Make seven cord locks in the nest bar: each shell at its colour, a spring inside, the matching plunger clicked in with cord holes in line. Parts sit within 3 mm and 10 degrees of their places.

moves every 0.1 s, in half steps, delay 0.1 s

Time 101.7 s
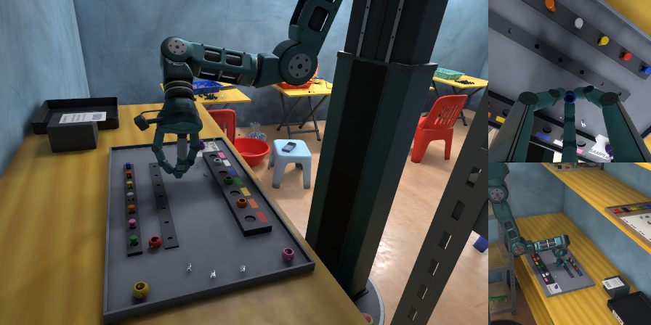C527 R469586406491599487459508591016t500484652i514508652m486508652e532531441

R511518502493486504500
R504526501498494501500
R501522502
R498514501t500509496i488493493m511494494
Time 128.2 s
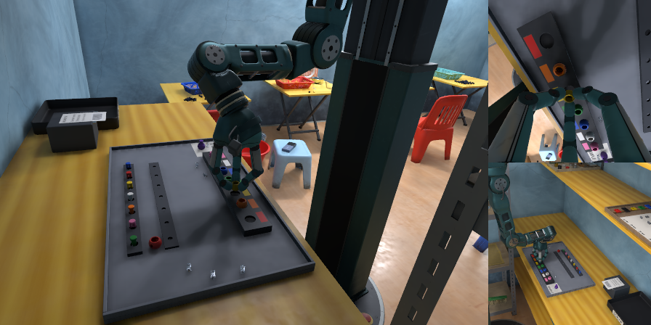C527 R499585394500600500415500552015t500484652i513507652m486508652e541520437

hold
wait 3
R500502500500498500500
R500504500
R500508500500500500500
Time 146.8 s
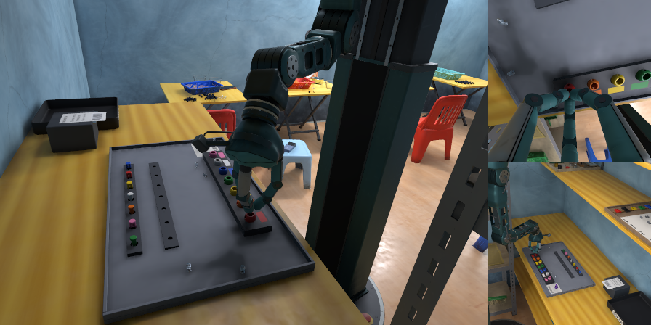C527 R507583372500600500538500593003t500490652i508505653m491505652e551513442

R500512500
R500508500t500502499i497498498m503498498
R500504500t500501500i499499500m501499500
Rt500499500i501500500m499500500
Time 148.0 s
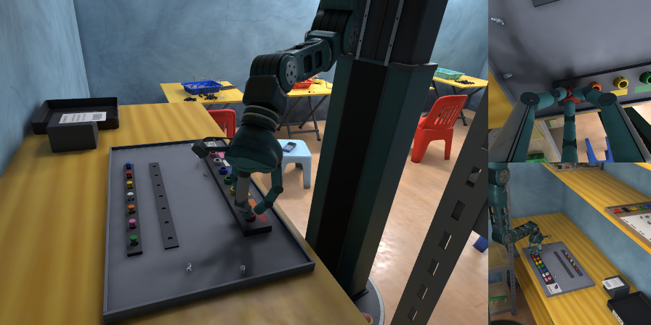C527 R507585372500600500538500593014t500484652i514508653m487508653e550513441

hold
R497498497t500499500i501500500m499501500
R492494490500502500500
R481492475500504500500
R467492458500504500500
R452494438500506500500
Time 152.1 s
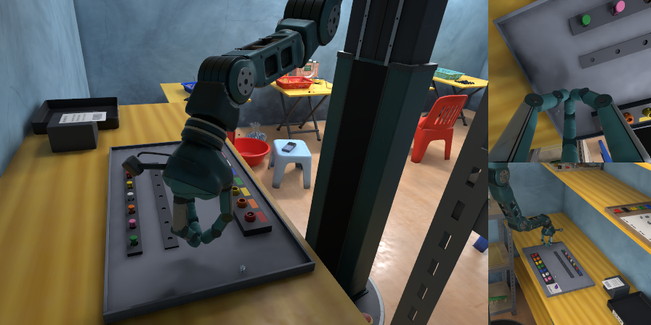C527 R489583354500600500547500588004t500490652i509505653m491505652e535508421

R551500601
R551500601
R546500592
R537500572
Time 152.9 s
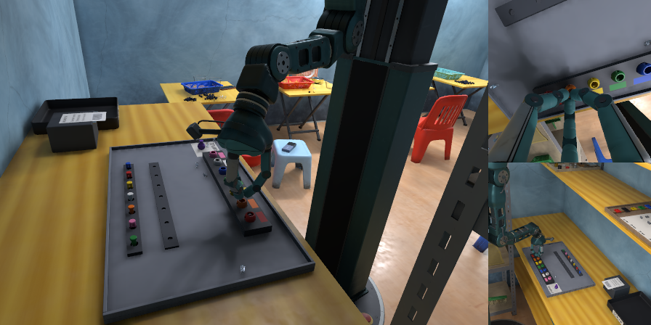C527 R503583383500600500547500588004t500490652i509505653m491505652e555513447

hold
hold
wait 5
R500502500
R502508499
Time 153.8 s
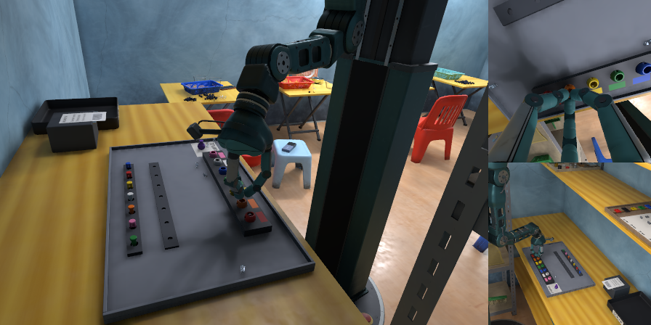C527 R503583383500600500547500588004t500490652i509505653m491505652e555513447

R502512499
R500510500
R500508500t500502499i497498499m503498499
Rt500501500i499499500m501499500
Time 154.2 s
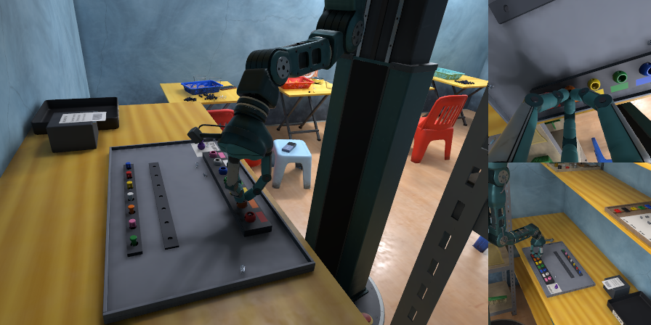C527 R503585383500600500547500588004t500490652i509505653m491505653e555513447

Rt500499500i501500500m499500500
hold
Rt500498499i502501499m498501499
Rt500497500i502501500m498501500
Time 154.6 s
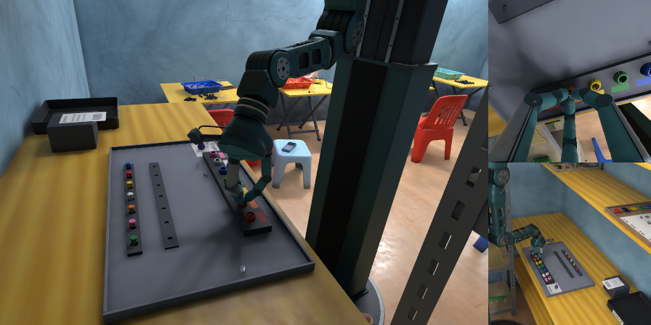C527 R503585383500600500547500588006t500488652i510506653m490506653e555513447

Rt500496500i503502500m497502500
Ri503502500m497502500
hold
hold
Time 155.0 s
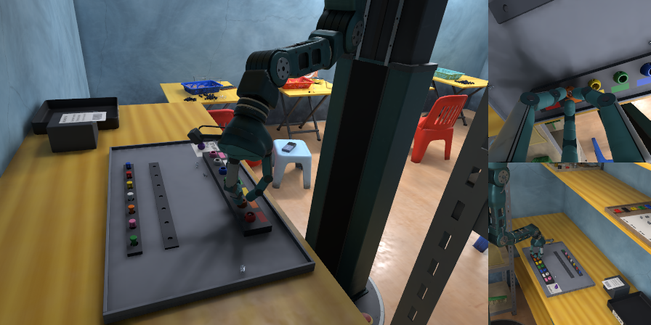C527 R503585383500600500547500588014t500484652i513507652m487508652e555513447

hold
hold
R501496496
R500494487500498500500
R501492466500496500500
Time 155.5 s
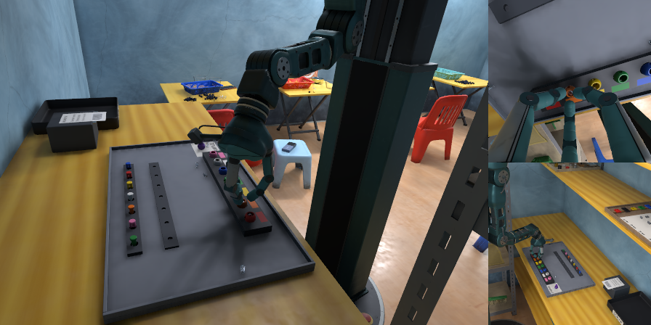C527 R503584382500600500547500588015t500484652i513508652m486508652e554513446

R502492442500492500500
R502496417500490500500
R504498398500488500500
R505500389500486500500
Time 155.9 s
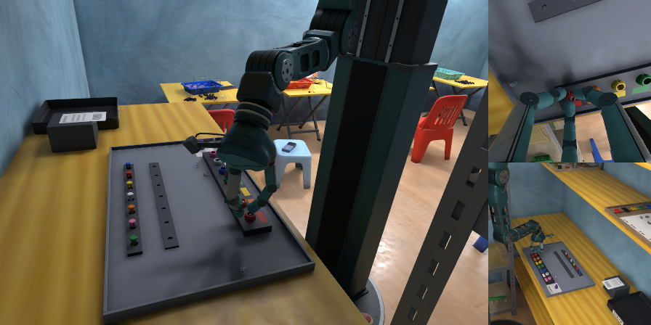C527 R504583365499600500540500591015t500484652i513508652m486508652e547513435

R504500393499486498500
R504504410499488498500
R502508432498492501500
R503508459498496501500
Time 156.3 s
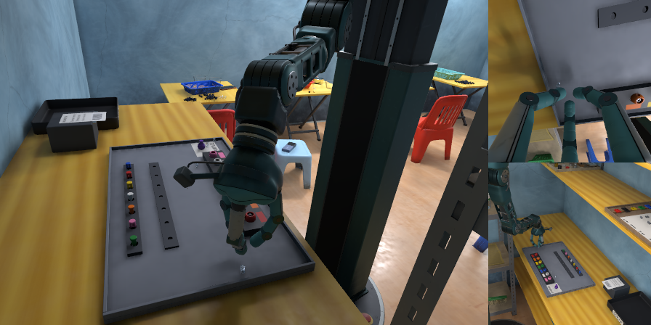C527 R505585345500600501532500595015t500484652i513508652m486508652e539508418

R502506480
R500502494
hold
hold
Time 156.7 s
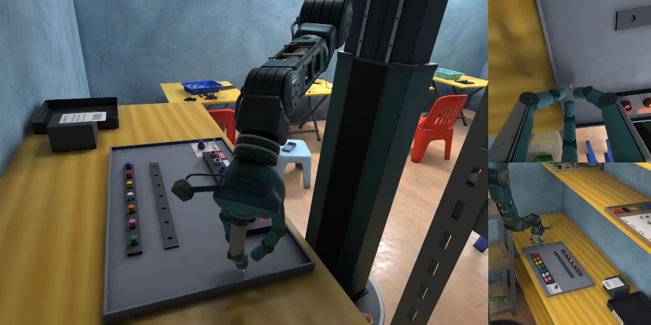C527 R505585342500600500532500595015t500484652i513508652m486508652e538507416

R500502500500498500500
hold
R498500501500500500500
hold
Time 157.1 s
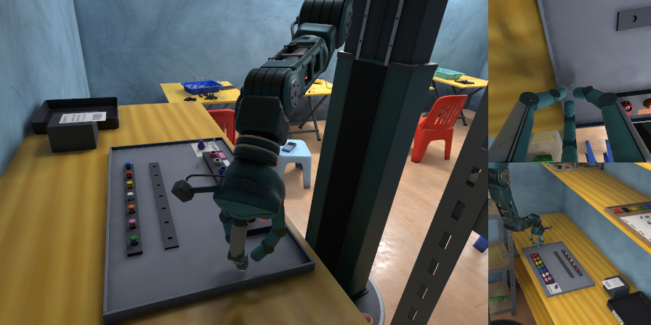C527 R505585342500600500531500595015t500484652i513508652m486508652e538507415

hold
hold
R496504501
R494510502
R494520502
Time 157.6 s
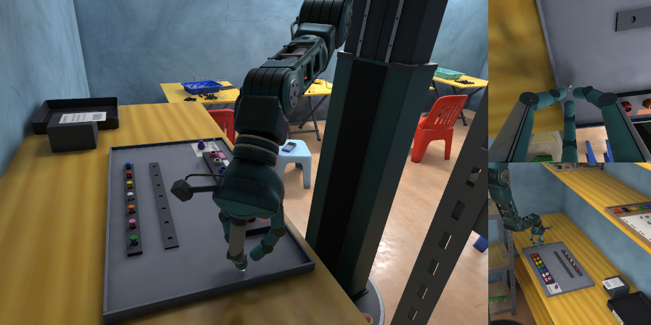C527 R504586343500600500531500595015t500484652i513508652m486508652e538507415

R496526501t500503500i498499500m502499500
R498522501t500505500i496497500m504498500
R500514500
Rt500505500i495497500m504497500
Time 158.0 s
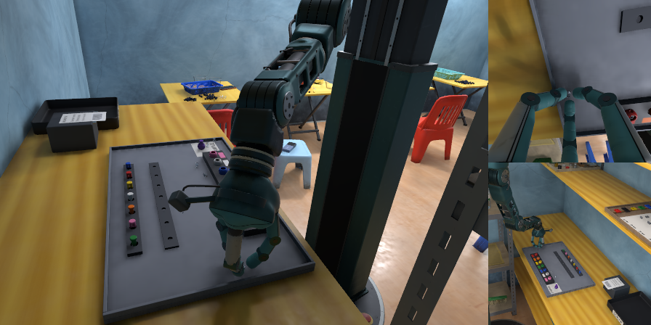C527 R504591343500600500531500595009t500488652i511507653m488507653e537506413

Rt500505500i495497500m505497500
R500500500t500505500i495497500
Rt500502498i496498497m504498497
Rt500502498i495497496m505497496
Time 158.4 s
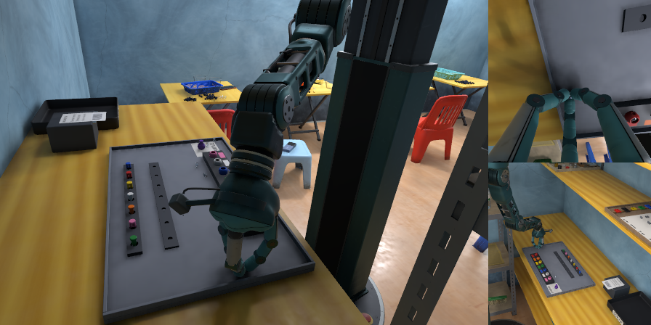C527 R504591343500600500531500595004t500491654i509505654m490506654e537506413

hold
Ri496498497
R500498500m504498498
R500494500
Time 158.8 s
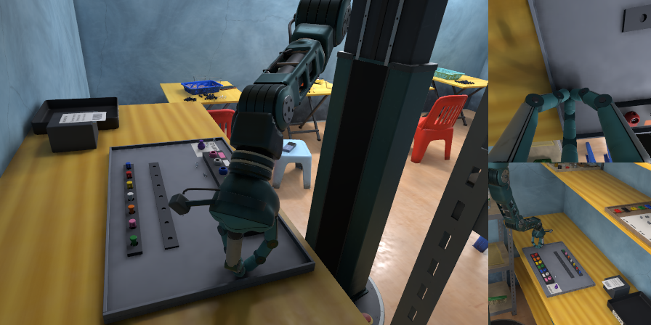C527 R504591343500600500531500595004t500490652i509505652m491505652e537506413

R500484500
R501476502
R500470513
R497468528
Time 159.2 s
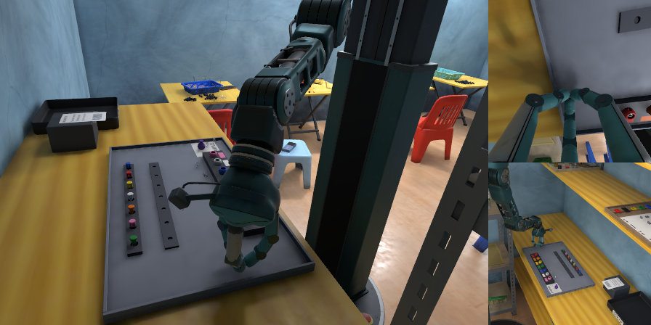C527 R504587343500600500531500595004t500490652i509505652m491505652e538508416

R496476550
R494484570
R493492591
R490498602
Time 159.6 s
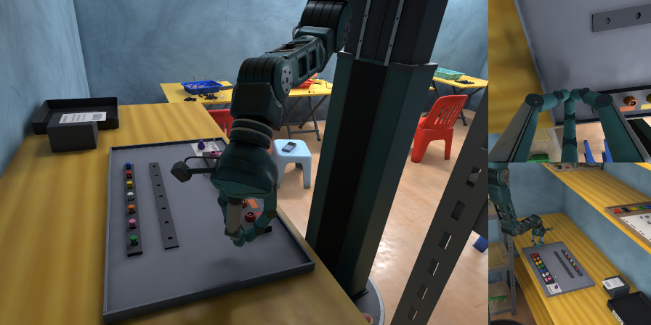C527 R503582355500600500531500595004t500490652i509505652m491505652e543512430

R490502609
R492502608
R493500604
R493500591
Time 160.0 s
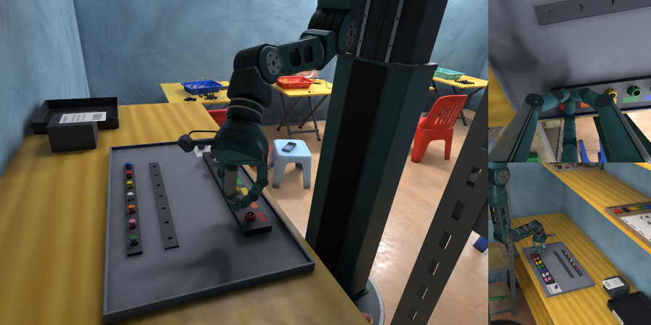C527 R501583379500600499531501595004t500490652i509505652m491505652e552513444

R494502570
R496502550
R497500528
R498500513
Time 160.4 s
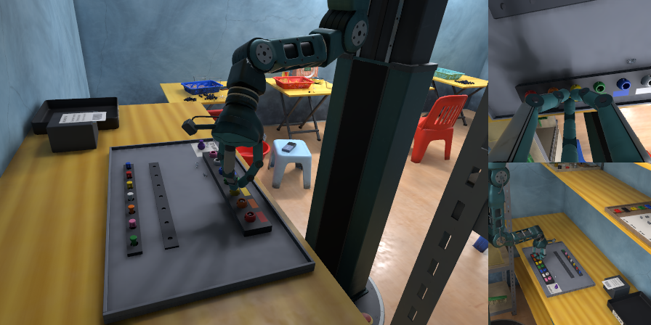C527 R500583393500600500531500595004t500490652i509505652m491505652e558513448

hold
hold
R500500500
hold
hold
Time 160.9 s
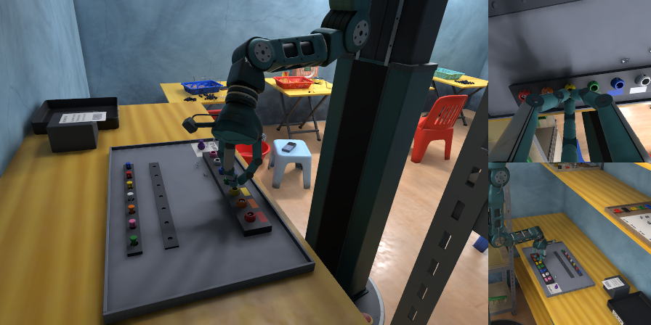C527 R499583393500600500531500595004t500490652i509505652m491505652e558513448

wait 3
R498502501
R498508501
R500512500
R500510500
R500508500i498498499m503498499
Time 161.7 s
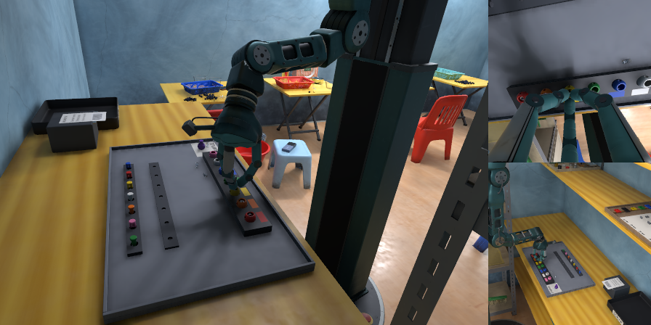C527 R499585394500600500531500595004t500490652i509505652m491505652e558513448

Rt500501500i499499500m501499500
Rt500499500i501500500m499500500
Rt500498500i501501500
Ri502501499m498501499
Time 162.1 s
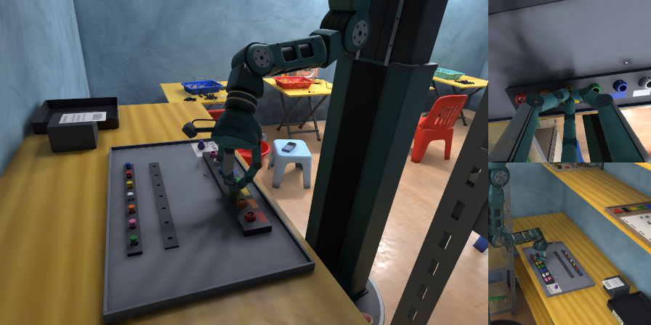C527 R499585394500600500531500595006t500489653i510506653m490506653e557513448

Rt500497500i502501500m498501500
Rt500496500i503502500m496502500
Rm498501500
Rm498501500
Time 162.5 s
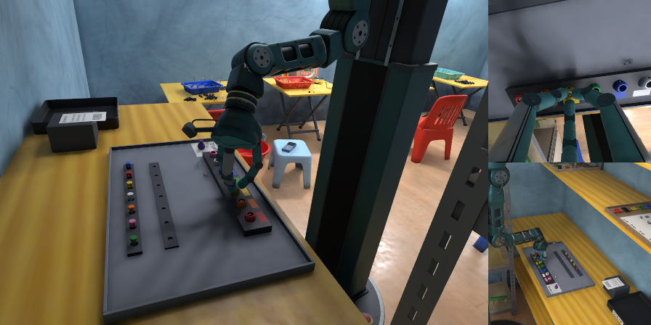C527 R499585394500600500531500595013t500485653i512507652m487508653e557513448

Rt500499500
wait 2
R497498503500502500500t500499500i501501500
R491494511500508500500
R480492530500520500500
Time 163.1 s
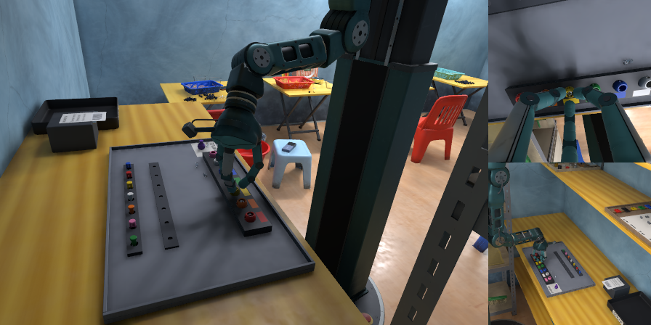C527 R499585394500600500533500595015t500484653i514508652m486508653e558513448

R467492547500534500500
R451496569500550500500
R440498584500560500500
R436500591502564499500
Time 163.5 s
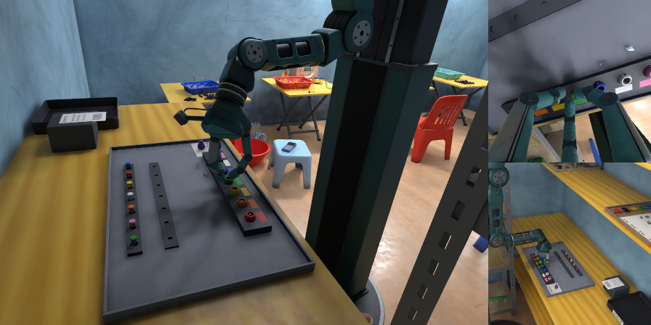C527 R490583406500600499559500581016t500484653i514508653m486508653e560513447

R437500589503564501500
R445502575503556501500
R457502559503544501500
R474502536500526500500
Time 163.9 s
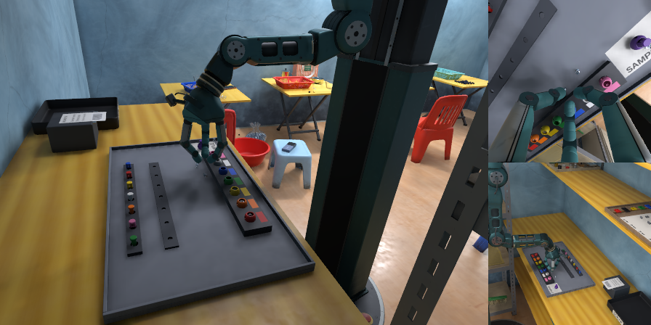C527 R478584423500600500587500549016t500484653i514508653m486508653e556513445

R487502517500512500500
R496502506503504501500
R498500501
hold
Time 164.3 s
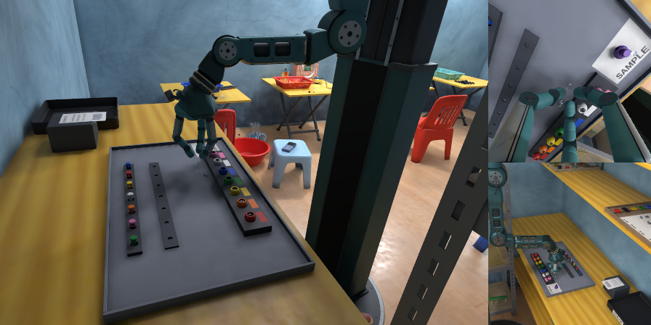C527 R475584427500600500592500540016t500484653i514508653m486508653e555513444

hold
hold
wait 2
R498502501
R495504504
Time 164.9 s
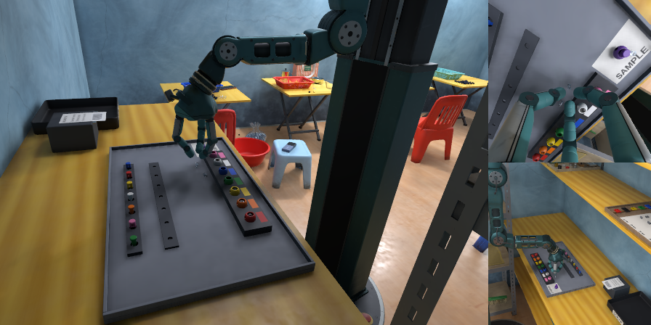C527 R475584427500600500591500540016t500484653i514508653m486508653e555513444

R495512504
R498522501
R500528500
R500526500t500503500i497499500m503498500
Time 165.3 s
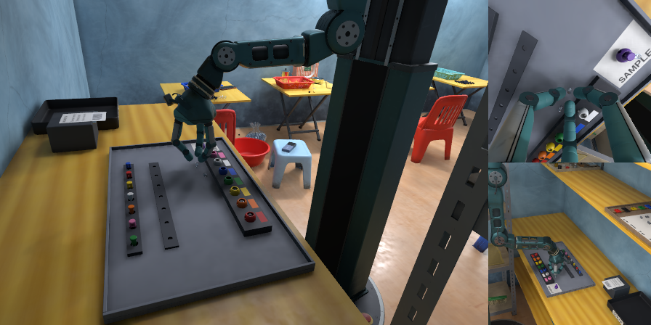C527 R474588427500600500591500540016t500484653i514508653m486508653e553513444

R500520500t500505500i496497500m505497500
R500512500t500505500
R500506500t500505500i495497500m505497500
Rt500505500i495497500m505497500
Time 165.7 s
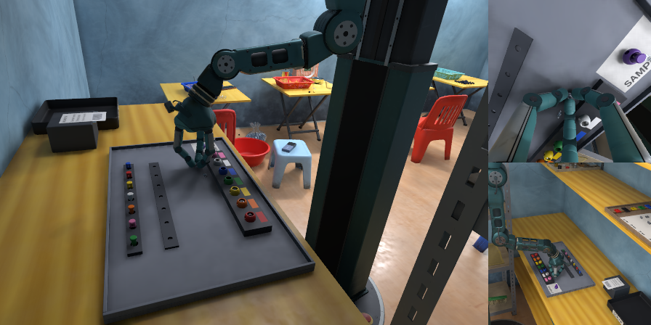C527 R474591427500600500591500540006t500489653i510506653m491505653e553513444

Rt500503500i495497500m503498500
Rt500503498i496498497m504497497
Rt500503497i495497496m505497496
hold
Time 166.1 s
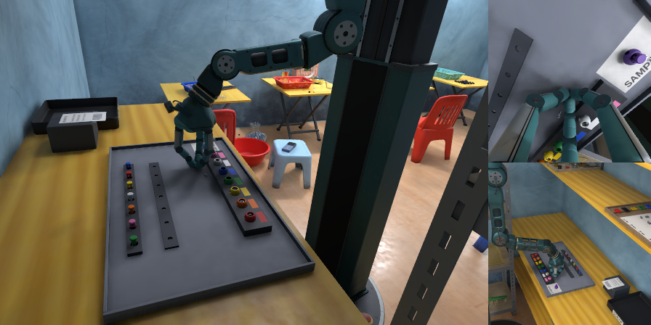C527 R474591427500600500591500540004t500490653i509505653m492505653e553513444

Ri496498497
R500496500
R500492500
R502482499
